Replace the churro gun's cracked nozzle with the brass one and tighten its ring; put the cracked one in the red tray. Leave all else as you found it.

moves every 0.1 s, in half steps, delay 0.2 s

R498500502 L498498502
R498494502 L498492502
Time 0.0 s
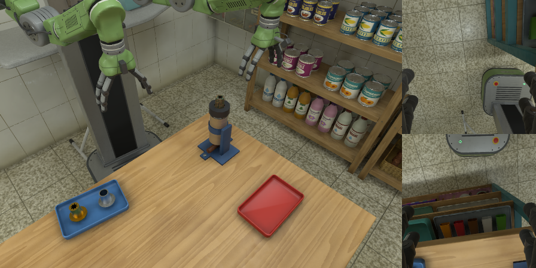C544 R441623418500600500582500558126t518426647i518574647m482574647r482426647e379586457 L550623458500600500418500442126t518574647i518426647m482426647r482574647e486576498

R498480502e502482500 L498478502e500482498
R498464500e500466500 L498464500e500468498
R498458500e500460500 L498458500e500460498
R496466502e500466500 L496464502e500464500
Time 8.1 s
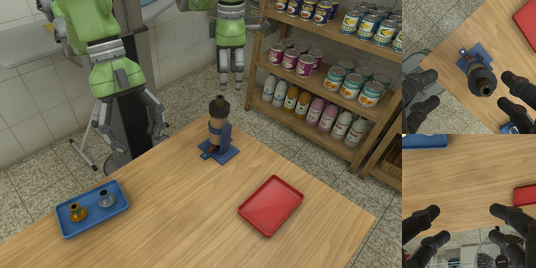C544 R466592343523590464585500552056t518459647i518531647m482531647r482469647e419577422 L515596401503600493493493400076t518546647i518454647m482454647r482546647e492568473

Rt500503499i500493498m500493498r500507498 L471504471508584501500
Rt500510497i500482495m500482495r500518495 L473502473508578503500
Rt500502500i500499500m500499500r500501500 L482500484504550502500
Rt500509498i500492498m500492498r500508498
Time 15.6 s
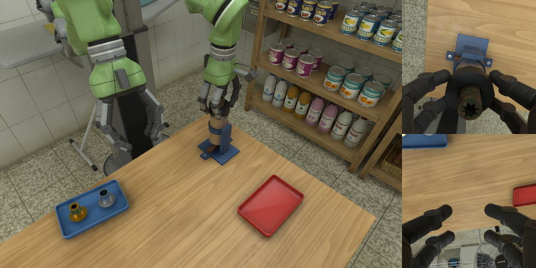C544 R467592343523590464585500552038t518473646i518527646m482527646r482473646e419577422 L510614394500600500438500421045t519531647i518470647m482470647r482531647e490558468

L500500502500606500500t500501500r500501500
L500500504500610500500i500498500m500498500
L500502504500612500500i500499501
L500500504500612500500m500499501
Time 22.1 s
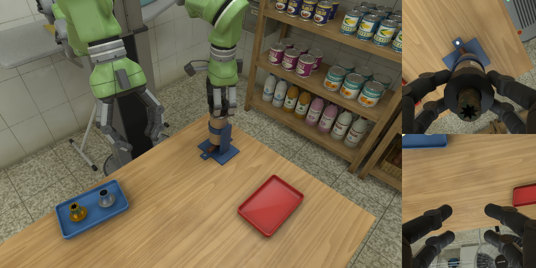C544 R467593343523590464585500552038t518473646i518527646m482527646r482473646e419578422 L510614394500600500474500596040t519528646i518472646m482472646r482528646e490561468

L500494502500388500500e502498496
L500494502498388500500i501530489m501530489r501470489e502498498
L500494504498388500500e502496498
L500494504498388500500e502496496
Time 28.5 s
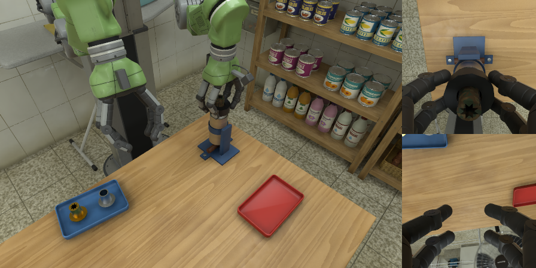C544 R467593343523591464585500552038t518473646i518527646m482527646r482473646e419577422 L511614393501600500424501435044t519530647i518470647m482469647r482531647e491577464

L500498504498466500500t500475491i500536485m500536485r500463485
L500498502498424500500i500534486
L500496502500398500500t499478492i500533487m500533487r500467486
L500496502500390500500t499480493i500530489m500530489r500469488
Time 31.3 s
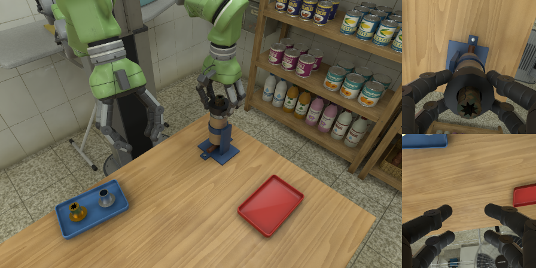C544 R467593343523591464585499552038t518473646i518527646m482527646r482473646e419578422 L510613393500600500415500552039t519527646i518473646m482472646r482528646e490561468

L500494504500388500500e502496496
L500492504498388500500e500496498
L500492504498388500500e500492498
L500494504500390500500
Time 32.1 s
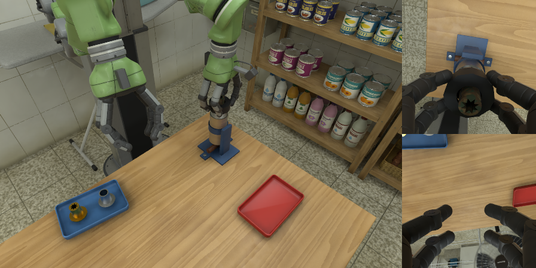C544 R467593343523591464585500552038t518473646i518527646m482527646r482473646e419577422 L511612394500600500439500421039t519527646i518473646m482472646r482528646e490558468

hold
Re502502498 L500490504500504500500e500486498
L500480504500508500500e500486496
R510498517498498500500 L500466502500516500500e501490494
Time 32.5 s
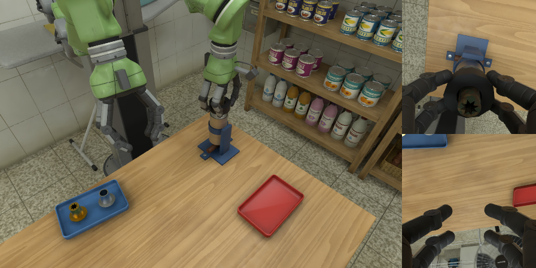C544 R467593343523591464585500552038t518473646i518527646m482527646r482473646e419577422 L511612394500600500439500421039t519527646i518473646m482472646r482528646e490557468

R524500537498494498500 L500458502500522500500e503494492
R540498557494490495500e503504512 L513448507500520500500e507494493
R552498574493486493500e498516542 L533446514500516500500
R559500585491484491500 L562460521500504500500
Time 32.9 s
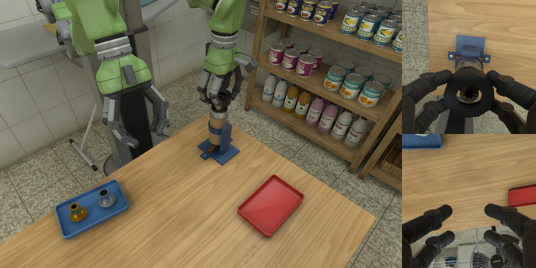C544 R470593348525590464584499555038t518473646i518527646m482527646r482473646e419579424 L511605393500600500430500429039t519527646i518473646m482472646r482528646e490555468

R561502587493484491500 L585482529500490500500
R563506587493484493500 L597498534500480500500
R563506585493486493500 L599500537500476500500
R561508585491486491500 L598498539500476500500
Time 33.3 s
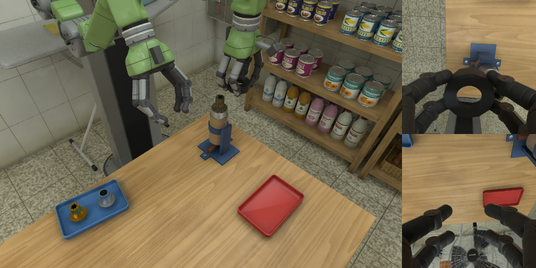C544 R483593365534586462577498564038t518473646i518527646m482527646r482473646e418583433 L525599398500600500430500428039t519527646i518473646m482472646r482528646e495552468

R559510585491484491500 L596498542500476498500
R559514585491484493500 L592498546500476498500
R558514583491486493500 L589498550500476498500
R549516572493488493500 L589496550500476498500
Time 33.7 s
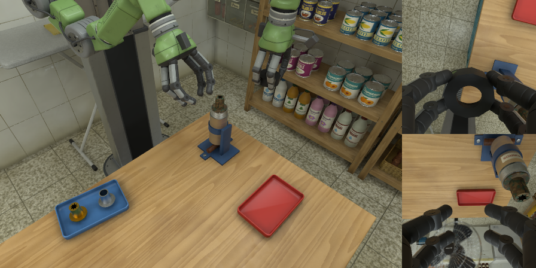C544 R496595382542581460570499572038t518473646i518527646m482527646r482473646e417587441 L546599406500600500444500417039t519527646i518473646m482472646r482528646e504551470

R540516557495490493500 L587498549500476498500
R524510535496494496500 L576498544498480498500
R508504515 L558498536500484498500
L534498524500490498500
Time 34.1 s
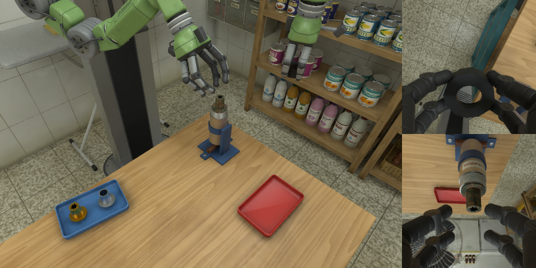C544 R507598396549577459564500577038t518473646i518527646m482527646r482473646e416591446 L565599416500600500459500409039t519527646i518473646m482472646r482528646e513549473

Le515530496
L498498502
hold
L496498502500500500500
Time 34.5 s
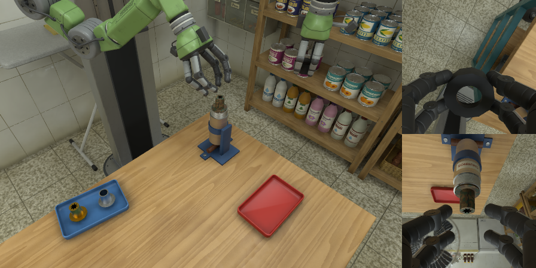C544 R507599397549577459564501577038t518473646i518527646m482527646r482473646e415591447 L571599420500600500465500406039t519527646i518473646m482472646r482528646e517549474

L498498502
hold
R496500500
hold
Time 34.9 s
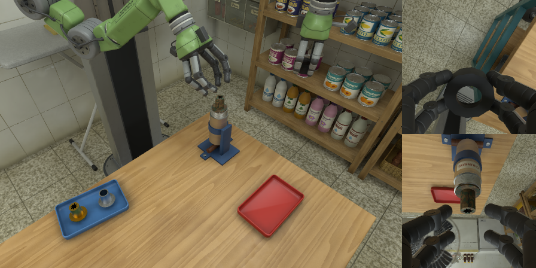C544 R507598397549577459564500577038t518473646i518527646m482527646r482473646e415591447 L571599420500600500465500406039t519527646i518473646m482472646r482528646e517550474

hold
R498498500
hold
R502502498
R511514491
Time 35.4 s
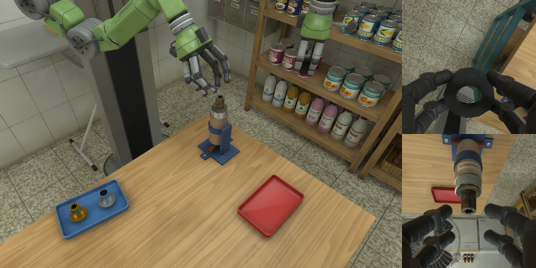C544 R507599397549577459564500577038t518473646i518527646m482527646r482473646e415591447 L571599420500600500465500406039t519527646i518473646m482472646r482528646e517550474

R518524482
R520528480
R518528482
R513522487
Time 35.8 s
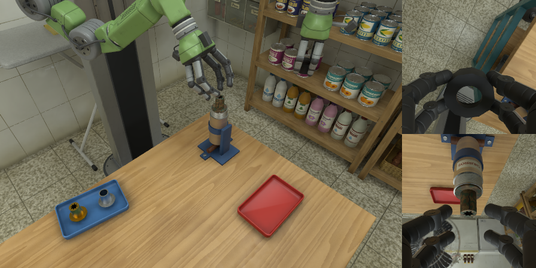C544 R509601394549577459564500577038t518473646i518527646m482527646r482473646e417592446 L571599420500600500465500406039t519527646i518473646m482472646r482528646e517550474

R507514493
R502506498
Li501527490m501527491r501472489
hold
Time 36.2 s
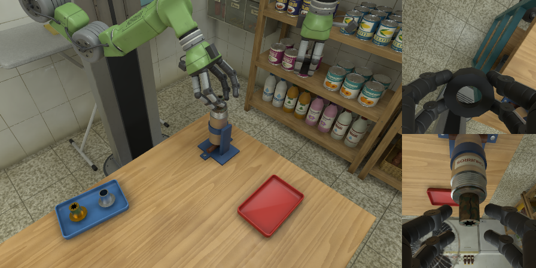C544 R513606391549577459564500577038t518473646i518527646m482527646r482473646e419593445 L571599420500600500465500406039t519527646i518473646m482472646r482528646e517550474

hold
Rt500503500i500497500m500497500r500503500
Rt500509500i500491500m500491500r500509500 Li501528490m501528490r501471489
Rt500511500i500489500m500489500r500511500
Ri500492500m500492500r500508500
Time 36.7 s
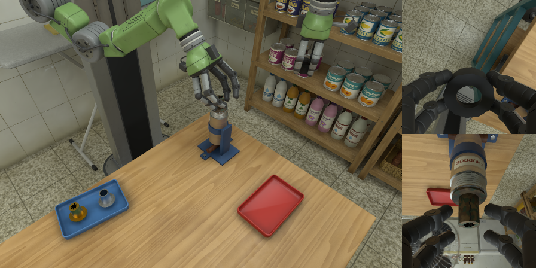C544 R513607391549577459564500577035t518474646i518525646m482525646r482474646e419593445 L571599420500600500465500406039t519527646i518473646m482472646r482528646e517550474

Rt500503499i500494498m500494498r500506498
Rt500506498i500490497m500492497r500508497
R498496502t500508497i500487495m500490496r500510496
R498490502t500508497
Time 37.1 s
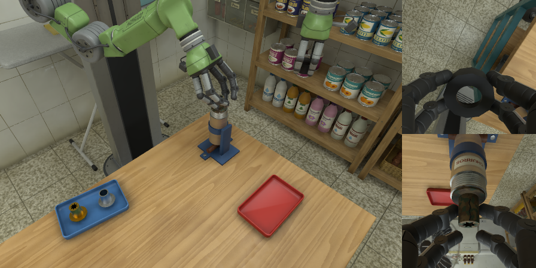C544 R513607391549577459564500577021t518482647i518519647m482516646r482484646e419593445 L571599420500600500465500406039t519527646i518473646m482472646r482528646e517550474

R498482502t500510497i500487496m500493498r500507498
R498476502
R498470502
R498464500
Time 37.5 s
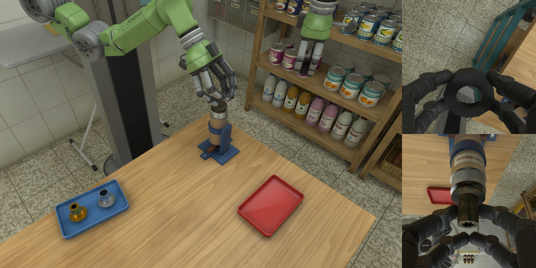C544 R513604391549577459564500577018t518483646i518517646m482507643r482493643e419592444 L571599420500600500465500406039t519527646i518473646m482472646r482528646e517550474

R496466500 Li501528490m501528491r501472490
R498478502 Li501528490m501528491r501472490
Li501528490m501528491r501472490
Li501527490m501528490r501472489
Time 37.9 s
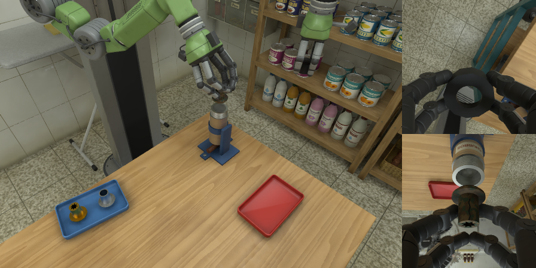C544 R513598391549577459564500577018t518483647i518517646m482507643r482493643e421590444 L571599420500600500465500406039t519527646i518473646m482472646r482528646e517550474

hold
R501500494 Li501527490m501527490r501472490
R511500471500502498500 Li501527490m501528490r501472490
R524500446500506498500
R536506421500508500500 Li501527490m501528490r501472490
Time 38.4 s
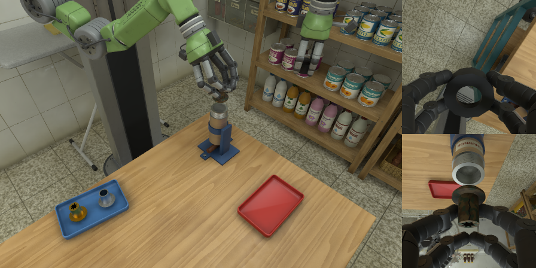C544 R514598390549577459564500577018t518483647i518517646m482507643r482493643e422590443 L571599420500600500465500406039t519527646i518473646m482472646r482528646e517550474

R544512408500510500500 Li501527490m501528490r501472490
R547524402500510500500 Li501527490m501527490r501472490
R546534406500510500500 Li501527490m501527490r501472490
R542546412500510498500 Li501527490m501528490r501472490
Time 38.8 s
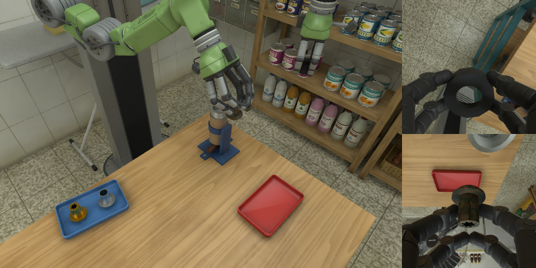C544 R522600373547577456568500573018t518483647i518517646m482507643r482493643e431587436 L571599420500600500465500406039t519527646i518473646m482472646r482528646e517550474

R539558418498510498500 Li501528490m501528490r501472489
R534570423498510498500 Li501528490m501528490r501472489
R531578431498508498500 Li501527490m501528490r501472490
R528588441498506498500 Li501527490m501528490r501472490
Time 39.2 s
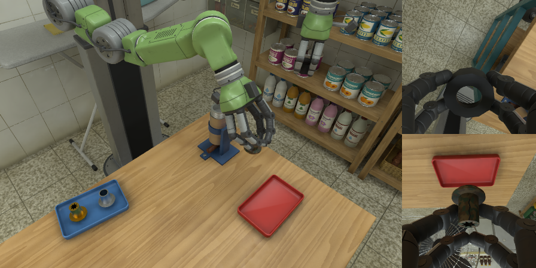C544 R532611355543577454573500568018t518483647i518517646m482507643r482493643e441583426 L571599420500600500465500406039t519527646i518473646m482472646r482528646e517550474

R523588450498506500500 Li501527490m501528490r501472490
R516576463 Li501528490m501528490r501472489
R508556477498502498500 Li501527490m501528490r501472489
R501530490 Li501527490m501528490r501472490
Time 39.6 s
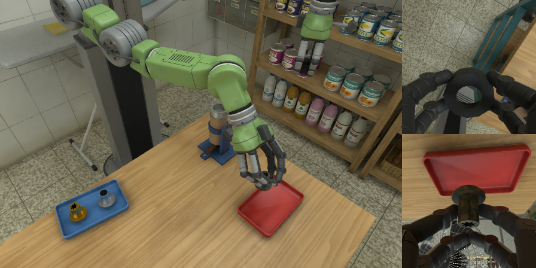C544 R538629342541577451577500564018t518483647i518517646m482507643r482493643e448581419 L571599420500600500465500406039t519527646i518473646m482472646r482528646e517550474

R498508500 Li501528490m501528490r501472490
Li501528490m501528490r501472490
Li501528490m501528490r501472490
Li501527490m501528490r501472490
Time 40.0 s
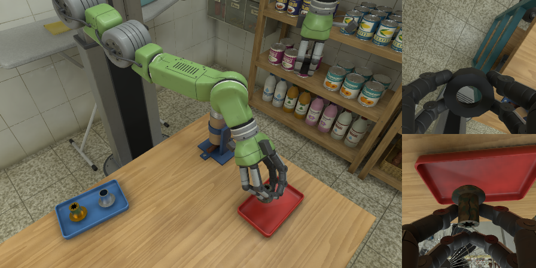C544 R539635340541577451577500564018t518483647i518517646m482507643r482493643e450580417 L571599420500600500465500406039t519527646i518473646m482472646r482528646e517550475

R498500500 Li501527490m501528490r501472490
R498512500 Li501527490m501528490r501472490
R498530502 Li501527490m501528490r501472490
R496538502 Li501527490m501528490r501472490
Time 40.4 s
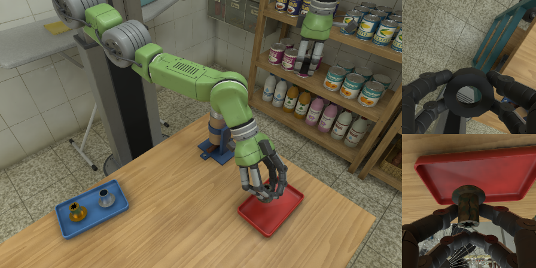C544 R539635340541576451577500564018t518483647i518517646m482507643r482493643e450580417 L571599420500600500465500406039t519527646i518473646m482472646r482528646e517550474

R496534502 Li501527490m501528490r501472490
R496526502 Li501527490m501528490r501472490
R498516502 Li501527490m501528490r501472490
R498508502 Li501527490m501528490r501472490
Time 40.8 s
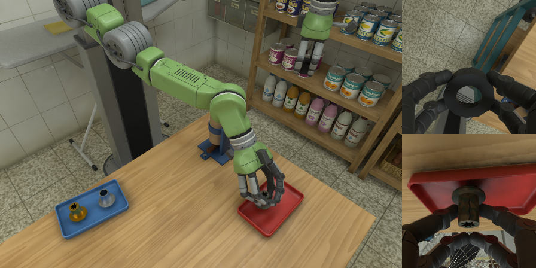C544 R539643340541577451577500564018t518483647i518517646m482507643r482493643e451581416 L571599420500600500465500406039t519527646i518473646m482472646r482528646e517550474

Li501527490m501528490r501472490
Li501527490m501528490r501472490
Li502527490m502528490r502472490
Rt500509497i500488496m500498499r500502499 Li502527490m502528490r502472490
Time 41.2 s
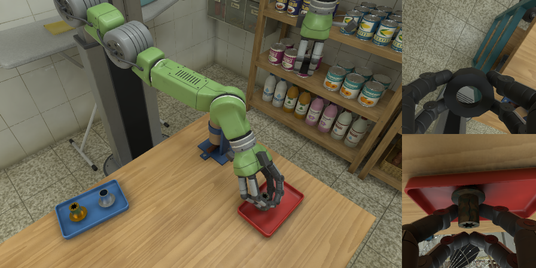C544 R539644340542576450577500564018t518483647i518517646m482507643r482493643e451580416 L571599420500600500465500406039t519527646i518473646m482472646r482528646e517550474

Rt500504499i500495499m500499500r500501500 Li502527490m502528490r502472490
Rt500499500i500501500m500501500r500499500 Li502527490m502528490r502472490
Rt500499500 Li502527490m502528490r502472490
Rt500498500i500502500m500502500r500498500 Li502527490m502528490r502472490
Rt500498500i500502500m500503500r500497500 Li502527490m502528490r502472490
R496496502t500496500i500504500m500504500r500496500 Li502527490m502528490r502472490
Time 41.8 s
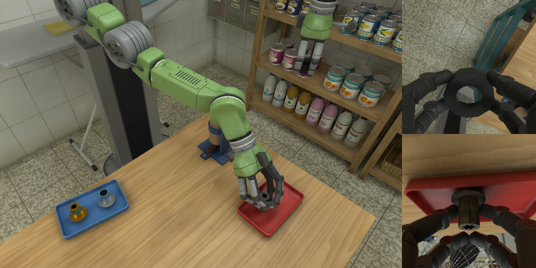C544 R539645340541576451577500564021t518482647i518518647m482507643r482493643e452580416 L571599420500600500465500406039t519527646i518473646m482472646r482528646e517550474

Rt500492500i500510500m500514502r500486502 Li502527490m502528490r502472490
Rm500515503r500485503 Li502527490m502528490r502472490
R491484511t500496500i500505500m500513503r500487503 Li502527490m502528490r502472490
R479464524i500501500m500508502r500492502 Li502527490m502528490r502472490
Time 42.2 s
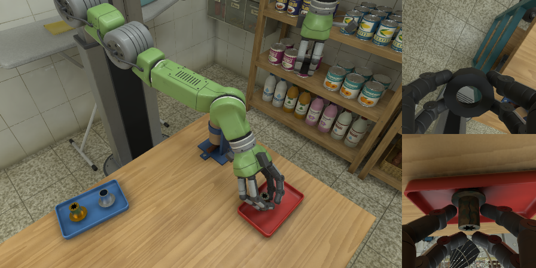C544 R539645340541577451577500564030t518477647i518523647m482513643r482487643e451581416 L571599420500600500465500406039t519527646i518473646m482472646r482528646e517550474

R455456527502504502500i500499500 Li502527490m502528490r502472490
R427456522506508503500 Li502527490m502528490r502472490
R406468512508514501500 Li502527490m502528490r502472490
R396482499510518501500 Li502527490m502528490r502472490
